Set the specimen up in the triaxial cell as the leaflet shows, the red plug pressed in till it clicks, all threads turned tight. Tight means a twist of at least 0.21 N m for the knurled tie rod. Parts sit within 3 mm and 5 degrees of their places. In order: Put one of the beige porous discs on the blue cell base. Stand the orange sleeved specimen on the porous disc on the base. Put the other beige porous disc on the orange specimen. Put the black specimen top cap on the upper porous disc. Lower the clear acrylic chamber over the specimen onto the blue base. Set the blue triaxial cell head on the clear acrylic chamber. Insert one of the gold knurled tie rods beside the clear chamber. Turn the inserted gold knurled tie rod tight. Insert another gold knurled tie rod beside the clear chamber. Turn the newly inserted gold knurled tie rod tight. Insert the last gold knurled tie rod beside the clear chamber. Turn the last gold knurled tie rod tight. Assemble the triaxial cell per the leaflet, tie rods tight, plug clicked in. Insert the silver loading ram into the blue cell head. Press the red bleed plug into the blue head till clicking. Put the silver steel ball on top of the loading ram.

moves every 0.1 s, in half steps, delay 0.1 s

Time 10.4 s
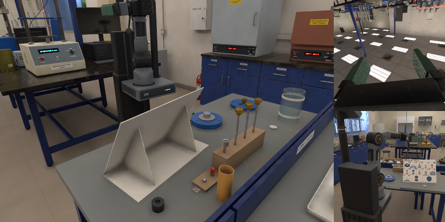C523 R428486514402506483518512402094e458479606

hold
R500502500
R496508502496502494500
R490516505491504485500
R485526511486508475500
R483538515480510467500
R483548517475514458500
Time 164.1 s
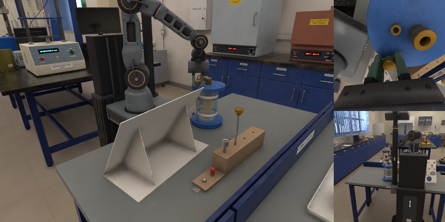C523 R535572497498600499599502488027e463479493

hold
R500500500
R500500498
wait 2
R500500498500544500500
R500500498500586500500
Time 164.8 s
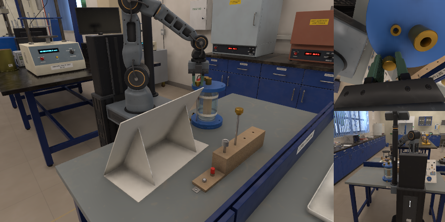C523 R535573497498600499599502488027e463479493

R500500498500604500500
R500500498500606500500
R500500498500606498500
R500500498500606498500
R500500498500606500500
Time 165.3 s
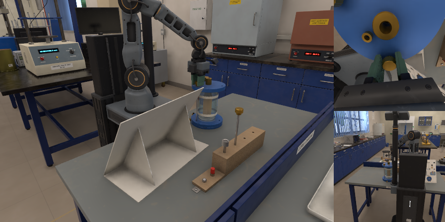C523 R535573497498600499562501421027e463479493

R500500498500606500500
R500500498500608498500
R500500498500604500500
R500500498500604500500
R500500498498606500500
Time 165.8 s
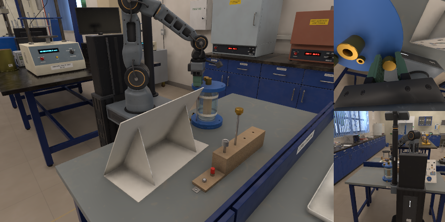C523 R535573497498600499469499405027e463479493

R500500498498606500500
R500500498500608500500
R500500498500604500500
R500500498498604500500
R500500498498606500500
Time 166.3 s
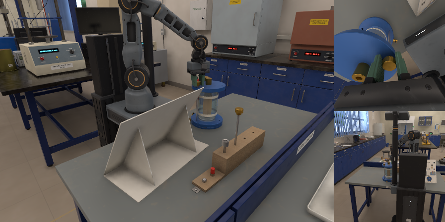C523 R535573497498600499402498481027e463479493

R500500498500606500500
R500500498500604500500
R500500498498604500510
R500500498498606500509
R500500498500598500500
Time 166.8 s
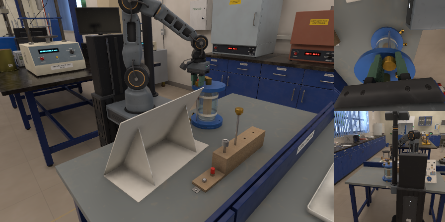C523 R535573497498600499429499570027e464479493

R500500500500562500500
R500500500500524500500
hold
hold
hold
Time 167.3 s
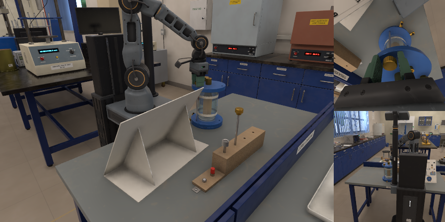C523 R535573496497600499469500595036e464479493

hold
R500500500500454500500
R500500500500408500500
R500500500500390500500
R500500500500390500500
R500500500500388500500
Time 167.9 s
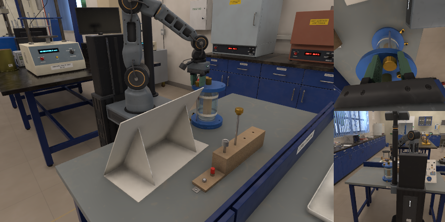C523 R535573497498600499419499558036e464479493

R500500500500388500500
R500500500500388500500
R500500500500390500500
R500500500500388500500
R500500500500388500500
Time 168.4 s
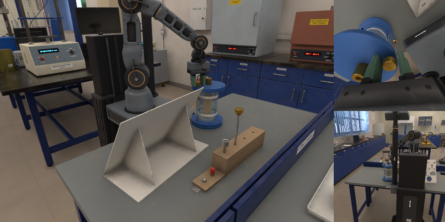C523 R535573497498600499405498470036e463479493

R500500500500386500500
R500500500500388500500
R500500500500390502500
R500498500500388502500
R500500500500386500500
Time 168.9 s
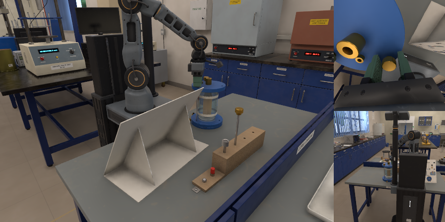C523 R535573497498600499487499401036e463479493

R500500500500390500500
R500500498500390500500
R500500500500388500500
R498500500500388500500
R500500500500390500500
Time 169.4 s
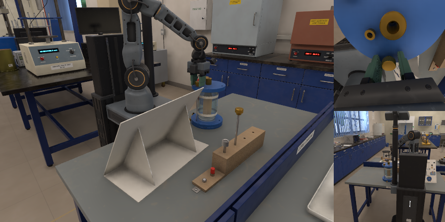C523 R535573497498600500579501438036e463479493

R500500500500390500500
R500500500500388500500
R500500500500388500500
R500500500500388500500
R500500500500388500500
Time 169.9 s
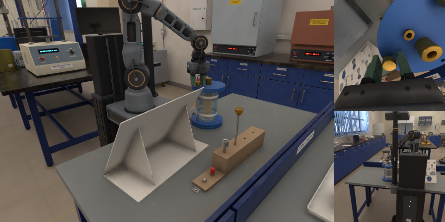C523 R535573497498600500597502525036e464479493

R498500500500388500487
R500500500500390500500
R500500498500394500500
R500500498500434500500
R498500498498476500500
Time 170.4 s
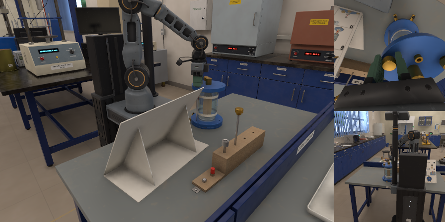C523 R535573497498600500524501597028e464479493

hold
R498500498500508500494
R498500498500548500500
R498500498500588500500
R498500500500610500500
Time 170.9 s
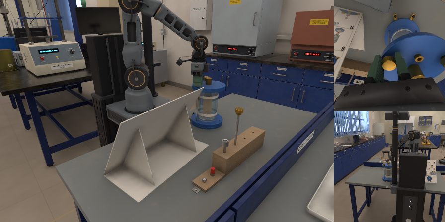C523 R535573497498600499541502591027e464479493

R498500500500612500500
R498500500500612500500
R500500500500612500500
R500500500500612500500
R500500500500612500500
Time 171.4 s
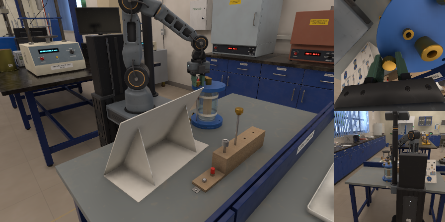C523 R535573497498600499599503513027e464479493

R500500500500614500500
R500500500500612498500
R500500500500612498500
R502500500500612500500
R502500498500612500500
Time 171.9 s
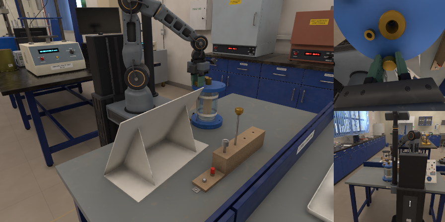C523 R535573497498600500561501421027e463479493

R502500498500610500500
R502500498500610500500
R502500498498610500500
R502500498498610500500
R502500498500612498500
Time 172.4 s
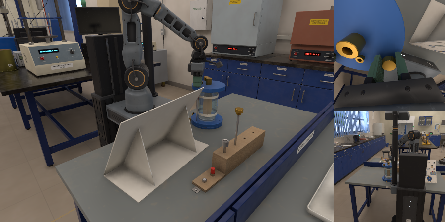C523 R535573497498600499465499406027e464479493

R502500498498612498500
R502500498498612500500
R500500498500614500500
R500500496500610500500
R500500496500610500500
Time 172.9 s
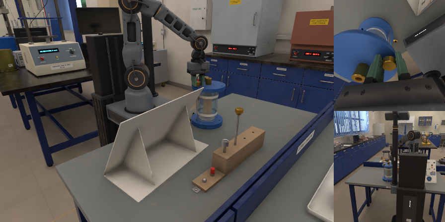C523 R535573497498600499402498483027e464479493

R500500496500612500500
R500500496500612500500
R500500496500612500510
R500500496500610500508
R498500498500606500500
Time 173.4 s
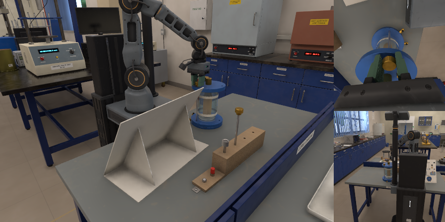C523 R535573497497600499434499575027e464479493

R498500498500568500500
hold
hold
hold
hold
hold
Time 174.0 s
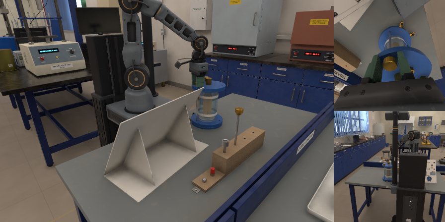C523 R535573496497600499468500595035e464479493

R500500500500454500500
R500500500500410500500
R500500500500392500500
R500500500500388500500
R500498500500388500500
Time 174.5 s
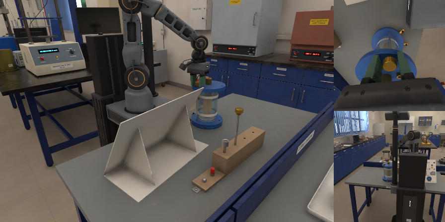C523 R535573496497600499419499558035e464479493

R500498500500388500500
R500500500500390500500
R500500500500390500500
R500500500500390500500
R500500500500388500500
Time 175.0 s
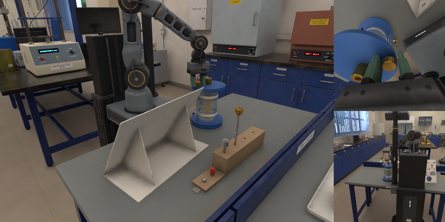C523 R535573497498600499405498470035e463479493

R500500500500388500500
R500500500500390500500
R500500500500390500500
R500500500500390502500
R500500500500388502500
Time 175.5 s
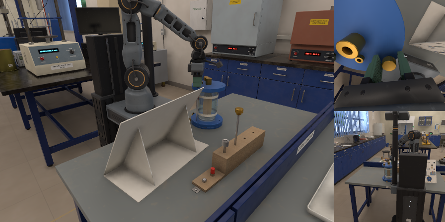C523 R535573497498600499486499401035e463479493

R500500500500386500500
R500500500500388500500
R500500498500390500500
R500500500500390500500
R500500500500388500500
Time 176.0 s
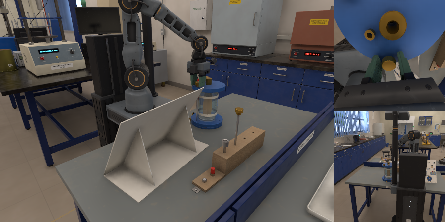C523 R535573497498600500571501429035e464479493

R500500500500388500500
R500500500500388500500
R500500500500388500500
R500500500500388500500
R500500500500390500500
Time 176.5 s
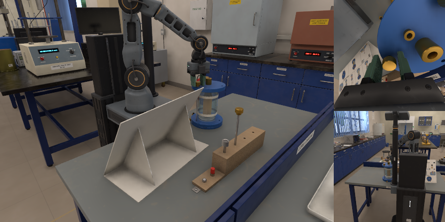C523 R535573497498600500594502535035e464479493

R500500500500388500487
R500500500500388500500
R500500500500396500500
R500500498500434500500
hold
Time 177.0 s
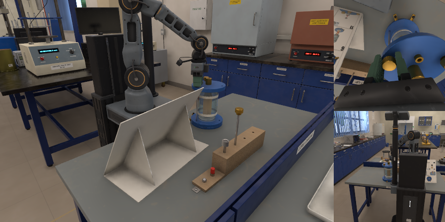C523 R535573497498600499531501595028e464479493

hold
R498500498500508500494
R498500498500546500500
R498500498500588500500
R498500498500610500500
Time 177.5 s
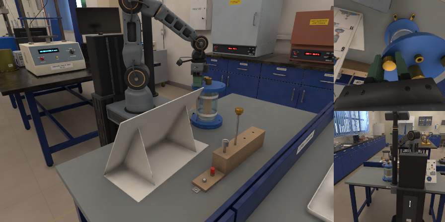C523 R535573497498600499541501591027e464479493

R498500500500612500500
R500500500500614500500
R500500500500614500500
R500500500500612500500
R500500500500612500500
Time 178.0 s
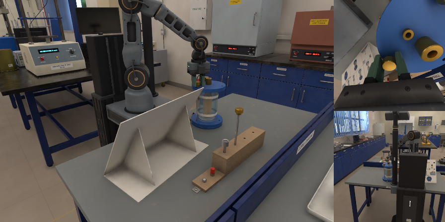C523 R535573497498600500598502522027e464479493

R500500500500612500500
R500500500500612500500
R500500500500612500500
R500500498500612500500
R500500498500612500500
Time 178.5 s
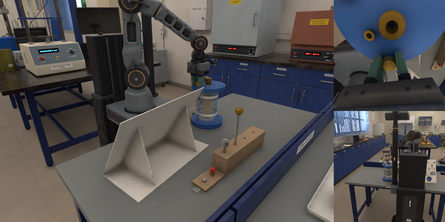C523 R535573497498600500561501421027e464479493

R502500498500610500500
R502500498500612500500
R502500498498612500500
R502500498498612500500
R502500498500612500500
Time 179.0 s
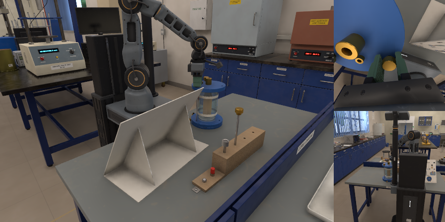C523 R535573497498600499464499407027e464479493

R500500498500612500500
R500500498500612500500
R500500498500610500500
R500500498498612500500
R500500498498612500500
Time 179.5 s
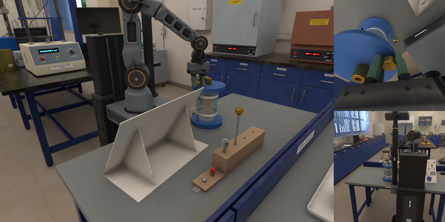C523 R535573497498600499402498483027e464479493

R500500498500610500500
R500500498500612500500
R500500498500612500510
R500500498500612498509
R500500498500604498500
